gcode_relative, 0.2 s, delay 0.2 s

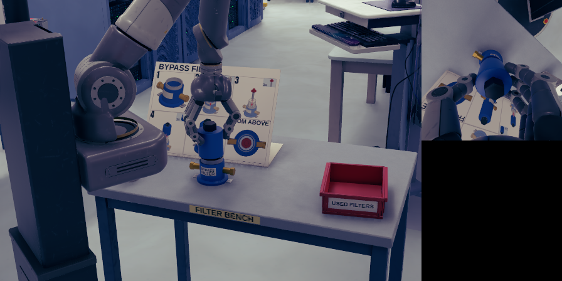R 442 208 143, -3 1 -100, -92 39 3, 64, tips 0 -41 175, 30 34 177, 0 46 178, -30 34 177. Base. Camera -388 -1175 768, 48 80 -37, 85 -53 -3

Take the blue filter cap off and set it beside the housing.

G91 G1 X-2.3 Y15.6 Z33.7 A0.0 B0.0 C0.0 S49.0
